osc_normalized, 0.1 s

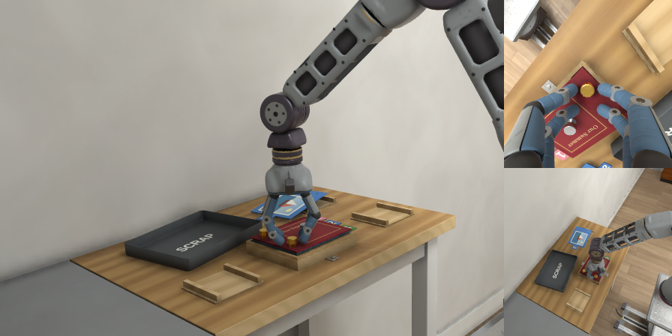R 766 146 57, -1 0 -100, 68 73 0, 29, tips 19 -22 146, 18 22 146, -18 22 146, -18 -23 147. Base. Camera -68 998 492, 72 -65 -24, -68 -73 -6

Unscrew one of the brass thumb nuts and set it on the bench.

[-0.024, -0.010, 0.001, -0.005, 0.000, -0.351, 0.54, 0.000, 0.000, 0.000, 0.000, 0.000, 0.000, 0.000, 0.000, 0.000, 0.000, 0.000, 0.000, 0.000, 0.000, 0.000]
